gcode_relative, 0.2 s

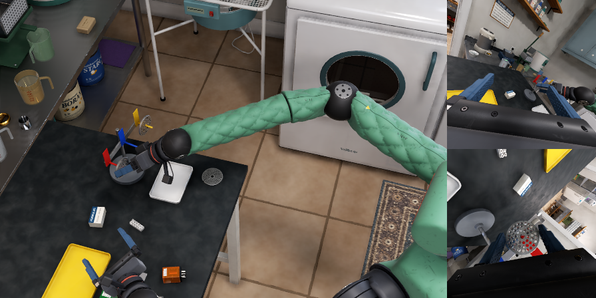R 849 505 161, 45 67 -59, -44 74 50, 69. L 573 691 267, 100 3 -7, 5 -94 33, 110. Camera -304 826 1711, 53 -31 -79, -54 -84 -4

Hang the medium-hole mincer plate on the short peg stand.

T1 G91 G1 X4.0 Y2.1 Z0.3 A0.0 B0.0 C0.0 S58.8
